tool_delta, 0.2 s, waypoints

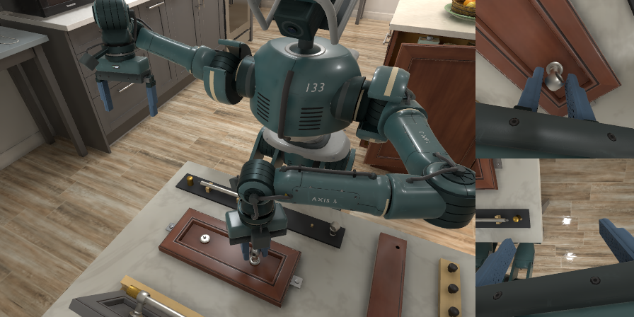R -268 388 650, -3 99 -13, -97 1 24, 110. L 24 577 370, 0 100 0, 98 0 20, 29. Base. Camera 627, -1 65 76, 100 2 0

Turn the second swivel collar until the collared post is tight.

R500500501 L500500501500500440500 B500500500
